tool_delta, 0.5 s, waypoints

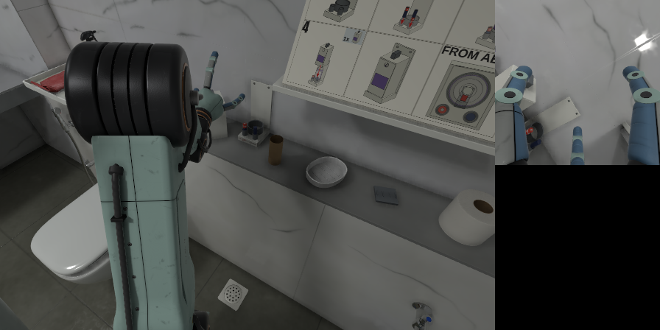R -89 378 712, 20 -10 97, 85 -48 -22, 142, tips 0 -82 147, 71 41 146, -71 41 147. Base. Camera 642, 0 71 70, 100 0 0

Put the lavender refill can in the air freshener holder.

R500500501t500500499i500500500m500500500 B575576500
